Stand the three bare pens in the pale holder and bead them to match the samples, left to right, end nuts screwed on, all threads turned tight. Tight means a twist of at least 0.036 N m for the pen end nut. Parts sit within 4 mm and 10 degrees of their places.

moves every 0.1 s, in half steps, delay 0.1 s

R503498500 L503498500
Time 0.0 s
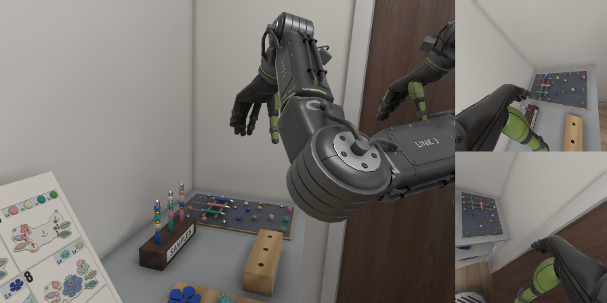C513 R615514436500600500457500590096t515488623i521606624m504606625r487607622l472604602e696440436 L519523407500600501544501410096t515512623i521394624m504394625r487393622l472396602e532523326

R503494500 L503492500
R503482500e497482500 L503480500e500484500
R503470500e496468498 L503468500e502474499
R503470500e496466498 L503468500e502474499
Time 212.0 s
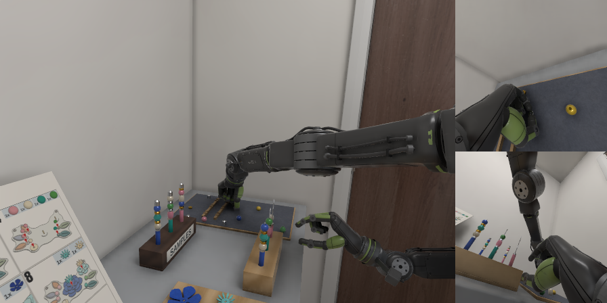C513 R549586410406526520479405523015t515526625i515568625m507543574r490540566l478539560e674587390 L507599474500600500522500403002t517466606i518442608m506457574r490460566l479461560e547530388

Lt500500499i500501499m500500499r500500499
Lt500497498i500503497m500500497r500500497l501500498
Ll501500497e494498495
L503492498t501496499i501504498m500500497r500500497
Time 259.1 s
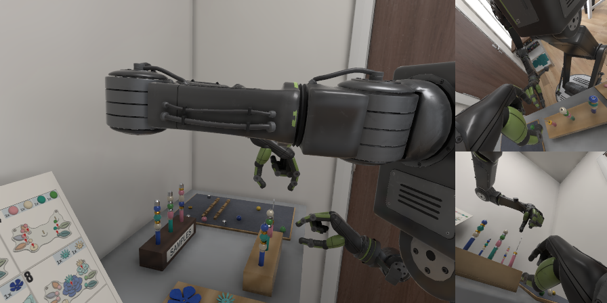C513 R550586411406526520479405522015t515526625i515568625m507543574r490540566l478539560e672583382 L530555410500600500401500512040t519489623i515410625m506457575r490460566l478461560e467505354

Lt497511498i501493498
Lt497506498i500496499
hold
hold
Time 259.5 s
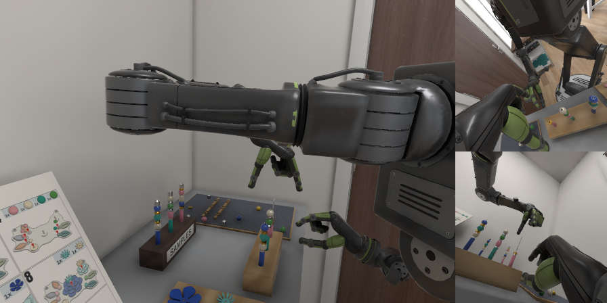C513 R550586411406526520479405522015t515526625i515568625m507543574r490540566l478539560e672583382 L530555410500600500401500512070t516511624i516395624m506457575r490460566l478461560e467505354

hold
hold
L487496527500504500500t500483502i500512502e504492519
L473498554500506500500e509490540
L467516571498508501500t500485501i500515501
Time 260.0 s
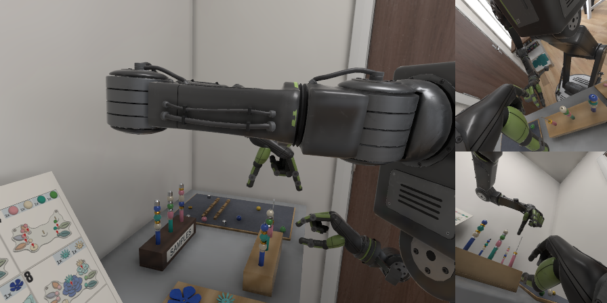C513 R550586411406526520479405522015t515526625i515568625m507543574r490540566l478539560e672583382 L529555411500600500401500512072t515512623i515394624m506457575r490460566l478461560e468505356

L465538575498508501500t500491500i500511500
L464550573501508502500t500490500i500511500
L466556569501510502500t500488500i500511500
L468560565501510502500t500490500i500511500
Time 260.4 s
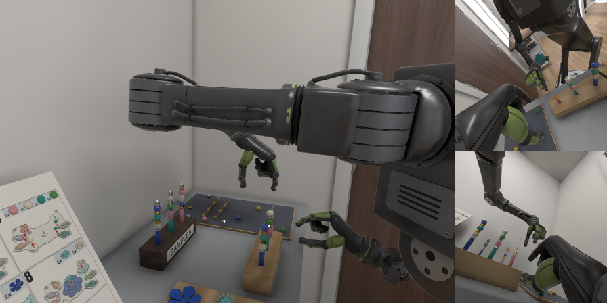C513 R550586411406526520479405523015t515526625i515568625m507543574r490540566l478539560e672583381 L520562428500600499402500518041t515491625i515414626m506457575r490460566l478461560e471507368

L470564564501508502500t500492500i500511500e533524563
L470568561501508502500t500492500i500512500e539528563
L472568557501510502500t500491500i500506500e545534562
L478554545503508500500t500496500i500505500e540532552
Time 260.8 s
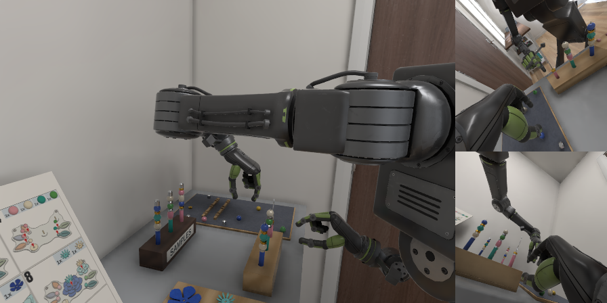C513 R550586411406526520479405522015t515526625i515568625m507543574r490540566l478539560e672584381 L513577443500600499403500525022t515480625i515428626m506457575r490460566l478461560e479513383

L486538532503506500500t500498499i500503499
L493520515501502502500t500494498i500508498m500500498r500500498l501500498
Lt500498500i500501500m500500499r501500500l501500500
Lm500499500
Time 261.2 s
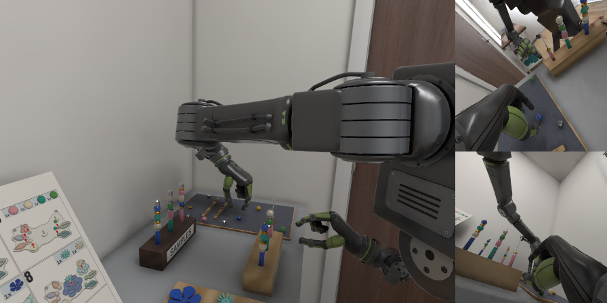C513 R550586411406526520479405522015t515526625i515568625m507543574r490540566l478539560e672583381 L509586451500600500404500529013t515474624i516435625m506457574r490460566l478461560e486518391

Lm500500501r500500501l500500501
hold
hold
Li499500500
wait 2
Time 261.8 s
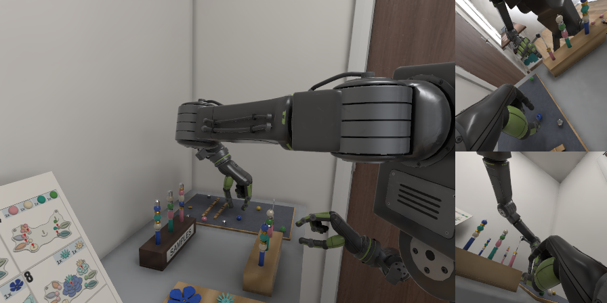C513 R550586411406526520479405522015t515526625i515568625m507543574r490540566l478539560e672583381 L509586451500600500404500529013t515473625i515433626m506457574r490460566l479461560e486518391

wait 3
L508516501
L512532503
L511536502
L507528500
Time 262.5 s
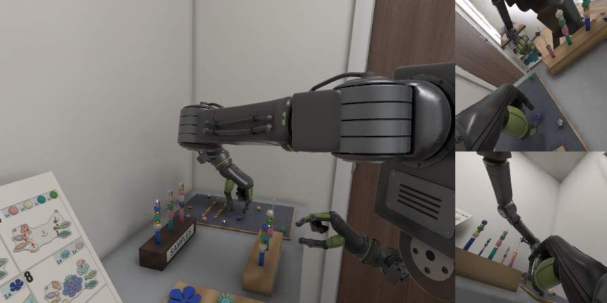C513 R550586411406526520479405522015t515526625i515568625m507543574r490540566l478539560e672583381 L510590451500600500404500529013t515473625i515433626m506457574r490460566l479461560e487521392

L503520498
L500510497
hold
L503500498
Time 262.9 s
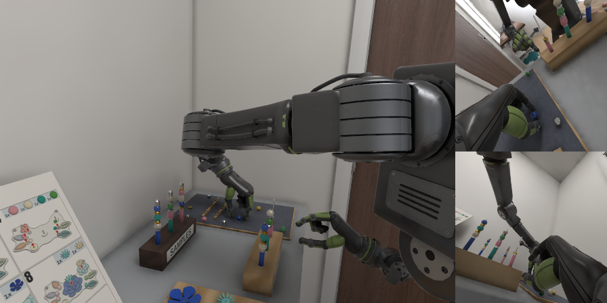C513 R550586411406526520479405522015t515526625i515568625m507543574r490540566l478539560e672583381 L510595451500600500404500529013t515473625i515433626m506457574r490460566l479461560e489523393

hold
hold
L502496499t500493500i501506500
L504496499
L504496499t500493500i501506500
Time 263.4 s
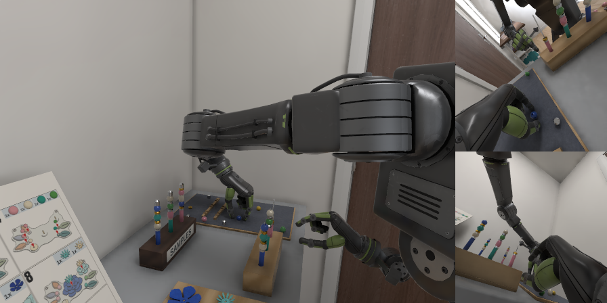C513 R550586411406526520479405522015t515526625i515568625m507543574r490540566l478539560e672583381 L510595451500600500404500529009t515470625i515436626m506457574r490460566l479461560e489523393

Lt500494500i500506500
Lt500498500i500502500
Lt500495498i500505498m500500499r500500499l500500499
Lt500493497i501506497m500500497r500500497l500500497
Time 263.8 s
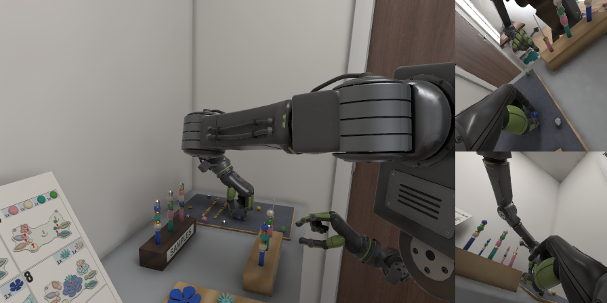C513 R550586411406526520479405522015t515526625i515568625m507543574r490540566l478539560e672583381 L510595451500600500404500529004t515467625i516440626m506457574r490460566l479461560e489523393

Lt500491498i501508498l501500497
Lm500500497r500500497
L502496499t501492498m500500497r500500497l501499498
L502490499m500500497l500500498
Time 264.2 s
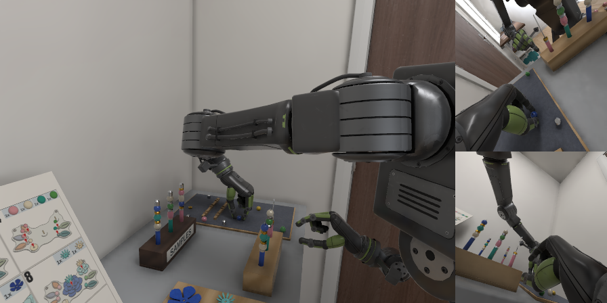C513 R550586411406526520479405522015t515526625i515568625m507543574r490540566l478539560e672583381 L510595451500600500404500529002t515466625i515440626m507456571r490460563l479461557e489523393

L502484499
L503476498m500500497r500499498l500499498
L504468495e492478496
L509454479
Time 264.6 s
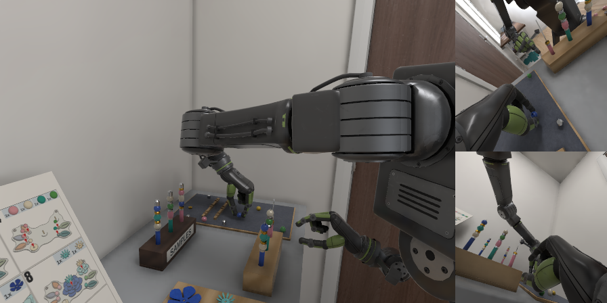C513 R550586411406526520479405522015t515526625i515568625m507543574r490540566l478539560e672583381 L510591451500600500404500529002t515465625i515440626m507456567r490459560l479460554e488522392

L519442462
L526430447
L528422440
L529422434e464462447
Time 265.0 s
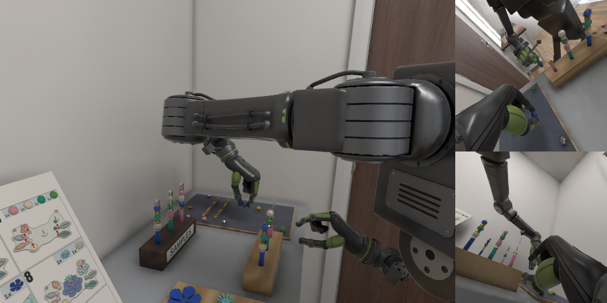C513 R550586411406526520479405522015t515526625i515568625m507543574r490540566l478539560e672583381 L514578442500600500404499529002t515465625i515440626m507456567r490459559l479459554e480515384

L532424432e468464449
L534428431e474472447
L534432428e478476449
L537438424e479478444
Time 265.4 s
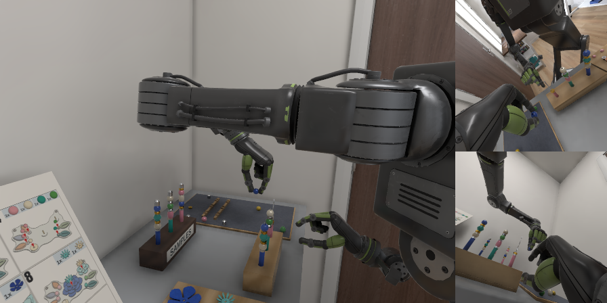C513 R550586411406526520479405522015t515526625i515568625m507543574r490540566l478539560e672583382 L521563428500600501404499529002t515465625i515440626m507456566r490459559l479459554e473507372

L537446421
L531472433
L524494451
L516502474
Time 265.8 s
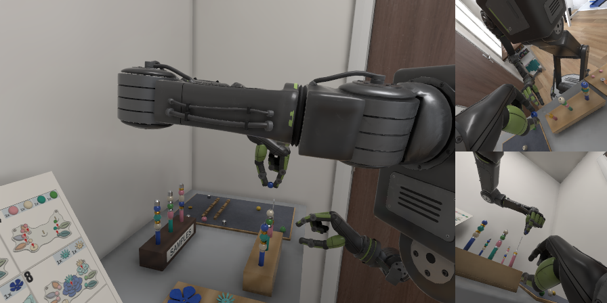C513 R550586410406526520479405522015t515526625i515568625m507543574r490540566l478539560e672584381 L528554412500600501404500529002t515465625i515440626m507456566r490459559l479459554e469504361

hold
hold
L502498499
hold
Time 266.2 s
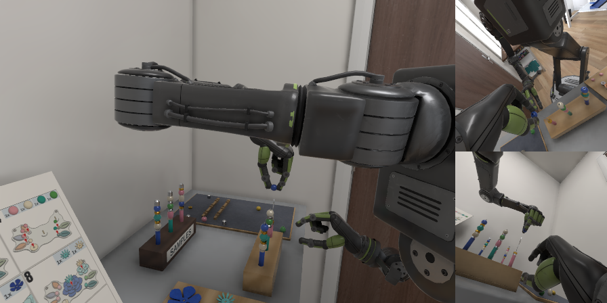C513 R550586411406526520479405522015t515526625i515568625m507543574r490540566l478539560e672584381 L529555411500600500404500529002t515465625i515440626m507456566r490459559l479459554e468505359

hold
hold
hold
L505510496
L508522494
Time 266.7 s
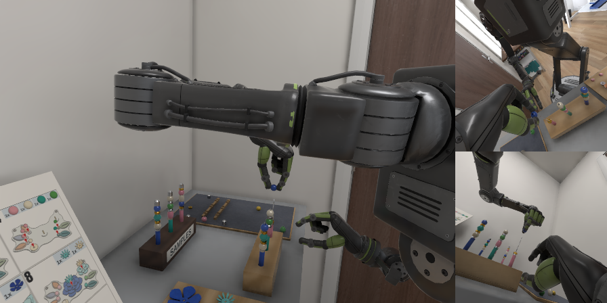C513 R550586411406526520479405522015t515526625i515568625m507543574r490540566l478539560e672584381 L529555410500600500404500529002t515465625i515440626m507456566r490459559l479459554e468505359

L506522495
L503516498
L503510498
L503508498
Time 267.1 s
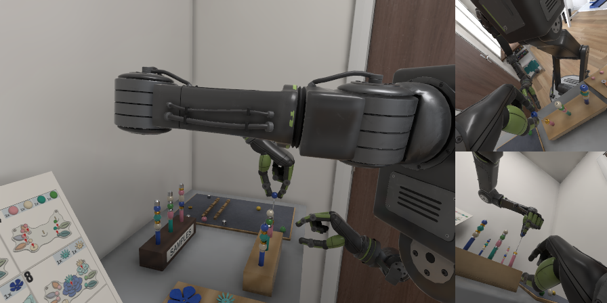C513 R550586411406526520479405522015t515526625i515568625m507543574r490540566l478539560e672584381 L529560410500600500404500529002t515465625i515440626m507456566r490459559l479459554e468506359

L502504499
L502500499
hold
hold
L502506499
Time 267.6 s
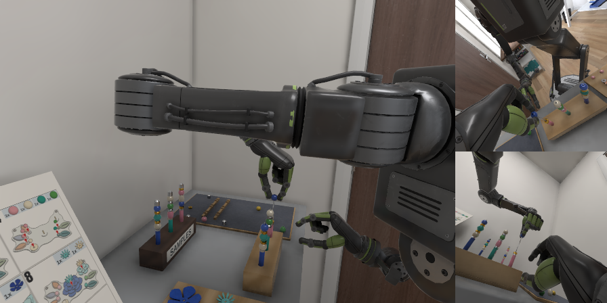C513 R550586411406526520479405522015t515526625i515568625m507543574r490540566l478539560e672584381 L529561410500600500404500529002t515465625i515440626m507456566r490459559l479459554e468507359

L502512499
L502516499
L502514499
L503510498
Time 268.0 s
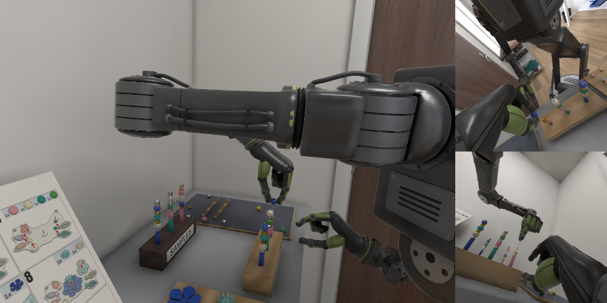C513 R550586411406526520479405522015t515526625i515568625m507543574r490540566l478539560e672584381 L529564410500600500404500529002t515465625i515440626m507456566r490459559l479459554e468508359

L503504498t500493498i501509497
hold
L502498499
hold
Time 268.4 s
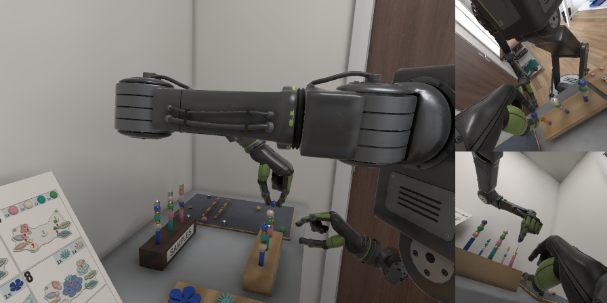C513 R550586411406526520479405522015t515526625i515568625m507543574r490540566l478539560e672584381 L529565410500600500404500529002t515466625i516441626m507456566r490459559l479459554e468508359

hold
Lt501494498i501506498
Lt500498500i500502500
Lt500501500i500499500
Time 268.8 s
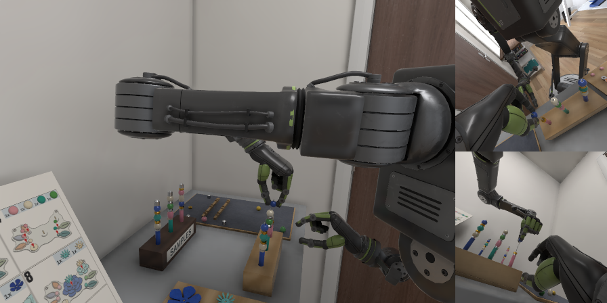C513 R550586411406526520479405522015t515526625i515568625m507543574r490540566l478539560e672584381 L529565410500600500404500529003t515466625i516441626m507456566r490459559l479459554e468508359

Lt500503500i500497500
Lt500505500i499495500
Lt500507499i499492499m500500502r500500502l500501502
Lt500505499i499495499m500499504l500502503
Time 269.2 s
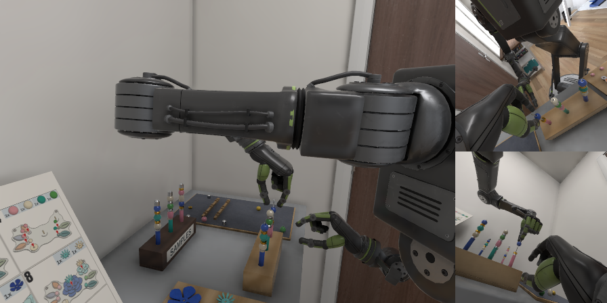C513 R550586411406526520479405522015t515526625i515568625m507543574r490540566l478539560e672584381 L529565410500600500404500529009t514470625i515437626m507456566r490459559l479459554e468508359

Lt500502500
Lm499499503r500500502l501501503
hold
L503496498m500500502r500500502
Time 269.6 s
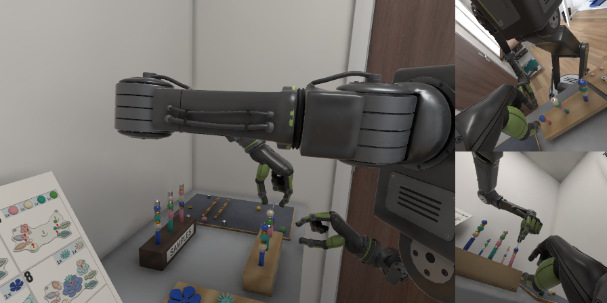C513 R550586411406526520479405522015t515526625i515568625m507543574r490540566l478539560e672584381 L529565410500600500404500529015t514474625i515432625m506455571r490459562l479461557e468508359

L503490498i500501500m500500502r500500502l500500501e500490500
L502482499l500500501
L503464500m500500502r500500502
L502452499
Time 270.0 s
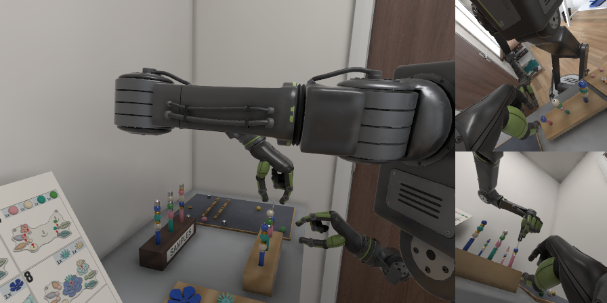C513 R550586411406526520479405522015t515526625i515568625m507543574r490540566l478539560e672583382 L529562410500600500404500529014t514473625i515433625m506456572r490459564l479461559e468507359

L503458498r500501501
L503474498m500501501
L503488498
hold
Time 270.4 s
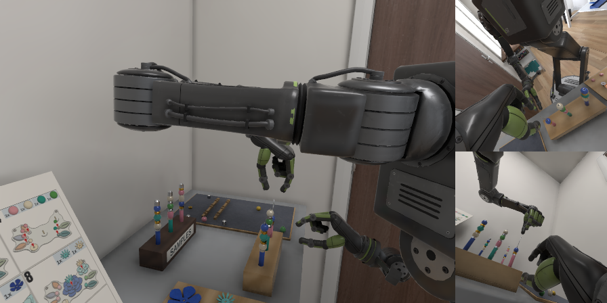C513 R550586411406526520479405522015t515526625i515568625m507543574r490540566l478539560e672583382 L529555410500600500404500529014t514473625i515433625m506456574r490460566l479461559e468505358

hold
L506502528
L509508557
L512524575e524502571
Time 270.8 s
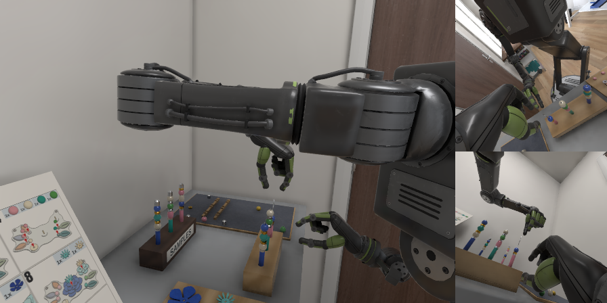C513 R549586410406526520479405522015t515526625i515568625m507543574r490540566l478539560e672583382 L530556414500600500404500529014t514473625i515433625m506457574r490460566l479461559e469505361

L513538579501500502500e528504569
L513548577
L512552571
L509556567
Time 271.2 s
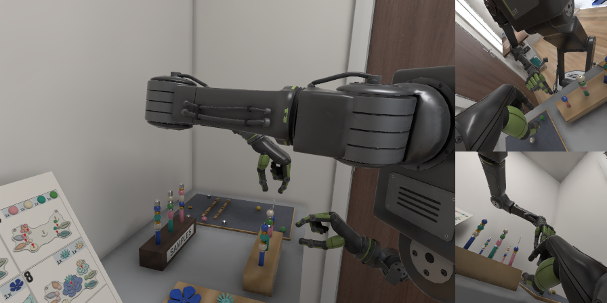C513 R550586411406526520479405523015t515526625i515568625m507543574r490540566l478539560e672584381 L532565431500600499404500529014t514473625i515433625m506457574r490460566l479461559e475507376

L509562567
L511564566
L510564562e548530556
L510552547
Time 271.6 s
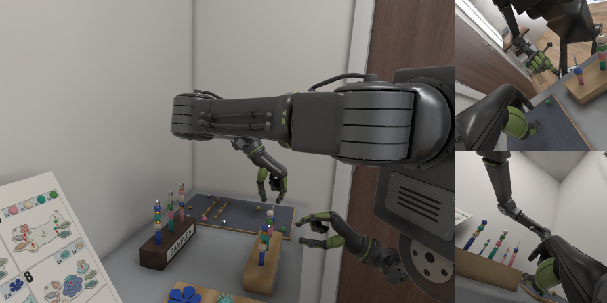C513 R550586411406526520479405523015t515526625i515568625m507543574r490540566l478539560e672584381 L534579446500600499404500529014t514473625i515433625m506457574r490460566l479461559e484514389

L506536533
L503518515
hold
hold
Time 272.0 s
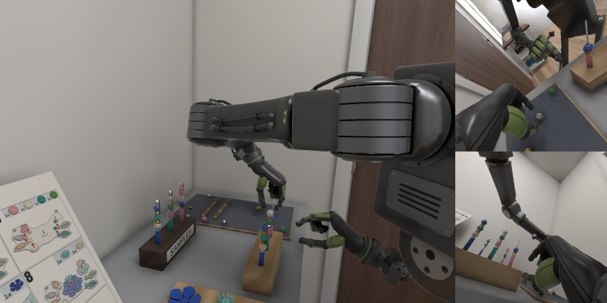C513 R550586411406526520479405522015t515526625i515568625m507543574r490540566l478539560e672583381 L535586453500600500404500529014t514473625i515433625m506457574r490460566l479461559e491518396

hold
hold
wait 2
L500498500
hold
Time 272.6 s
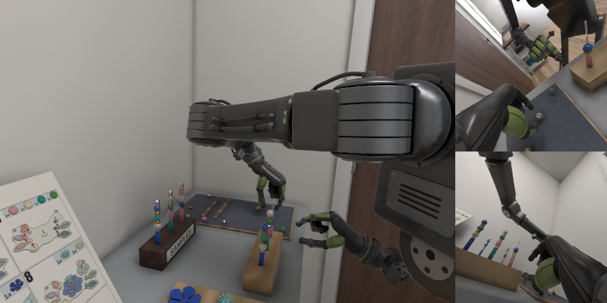C513 R550586411406526520479405522015t515526625i515568625m507543574r490540566l478539560e672583381 L534586453499600500404499529014t514473625i515433625m506457574r490460566l479461559e491518396

hold
hold
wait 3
L510516497
L516534495499502498500
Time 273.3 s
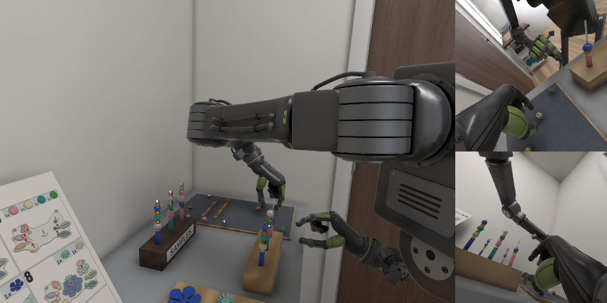C513 R550586411406526520479405522015t515526625i515568625m507543574r490540566l478539560e672583381 L534586453499600500404499529014t514473625i515433625m506457574r490460566l479461559e491518396

L512536496
L506528498
L502520499
L500512497
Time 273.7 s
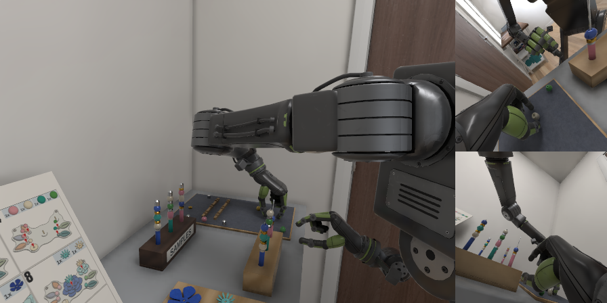C513 R550586411406526520479405522015t515526625i515568625m507543574r490540566l478539560e672583381 L536594453500600499405500530014t514473625i515433625m506457574r490460566l479461559e493523397

L500504497
hold
Lt501500499
hold
Lt501494499i501504500
L502496499t500496500i500504500
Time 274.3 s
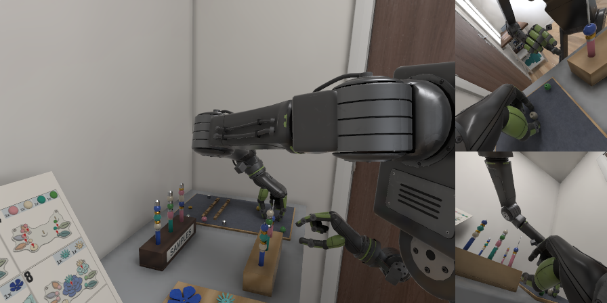C513 R550586411406526520479405522015t515526625i515568625m507543574r490540566l478539560e672583381 L536595452500600500405500530013t515473624i515433625m506457574r490460566l479461559e493524397

L502494499
Lt500497500i500504500
Lt500497500i501504500
Lt500497500i501504500
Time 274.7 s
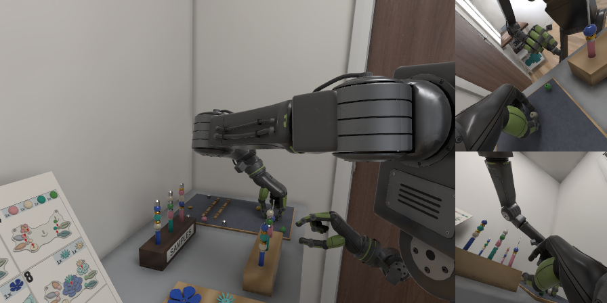C513 R550586411406526520479405522015t515526625i515568625m507543574r490540566l478539560e672583381 L536595453500600500405500530006t515468624i515438625m506457574r490460566l479461559e493524397

Lt500497500i501504500
Lt500501500i500501500
Lt500496499i500504499m500500498r500500499l500499499
Lt500495498i500505498m500500497r500500497l500499498
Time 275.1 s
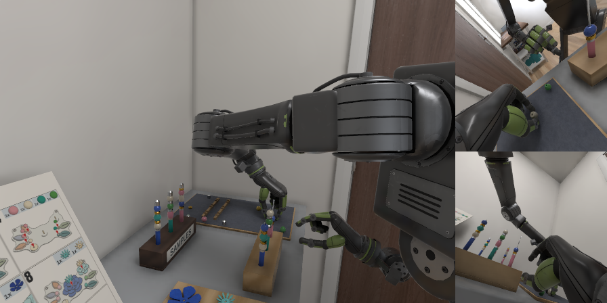C513 R550586411406526520479405522015t515526625i515568625m507543574r490540566l478539560e672583381 L536595453500600500405500530004t515468624i516440626m506457574r490460566l479461559e493524397

Lt501493498m500500497l501500497
L502492499t501494499m500500497r500500497l501500497
L503484498i501505499m500500497r500500497
L503476498m500500497l500499498e495482496
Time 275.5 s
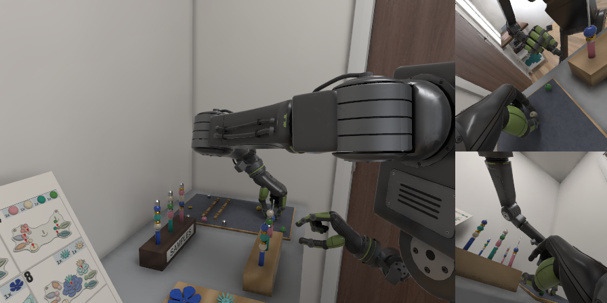C513 R550586411406526520479405522015t515526625i515568625m507543574r490540566l478539560e672583381 L536594453500600500405500530003t515466624i516441625m507457570r491460562l479461556e493523397

L501468494m500500497r499499498
L496454478
L495444459
L492434444
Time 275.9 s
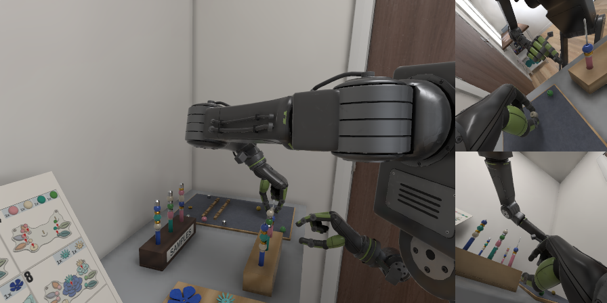C513 R550586411406526520479405522015t515526625i515568625m507543574r490540566l478539560e672583381 L536586450500600500405500530003t515466624i516441626m507456567r490459560l479460554e490519395

L490426435e454456450
L490426431500500500500
L490430428
L490432425m500499499r500499499l500499499
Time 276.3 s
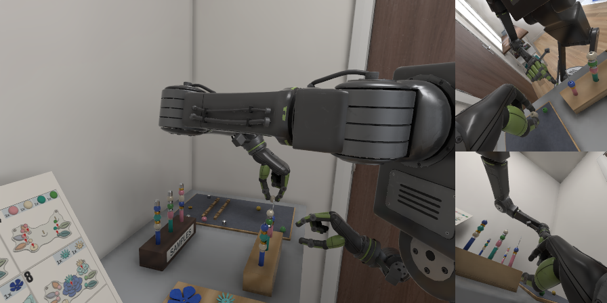C513 R550586411406526520479405522015t515526625i515568625m507543574r490540566l478539560e672583381 L533571435500600501405500530003t515466624i516441626m507456567r490459560l479460554e480511384

L489436424
L489440419
L489448419e474480430
L491468433
